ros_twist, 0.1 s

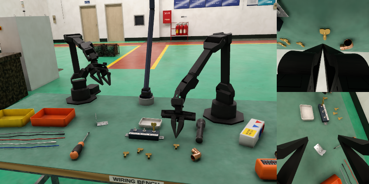R 306 -108 1069, 29 58 -76, 95 -5 32, 66. L 420 289 900, 71 6 -70, -8 100 0, 0. Camera 1225 464 1391, -87 -37 -33, -37 93 -5

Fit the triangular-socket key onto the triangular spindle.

right_twist: {linear: {x: 0.000, y: 0.000, z: 0.000}, angular: {x: 0.00, y: 0.00, z: 0.00}}
right_gripper: {position: 0.066}
left_twist: {linear: {x: -0.001, y: 0.007, z: -0.015}, angular: {x: 0.01, y: 0.02, z: 0.06}}
left_gripper: {position: 0.037}
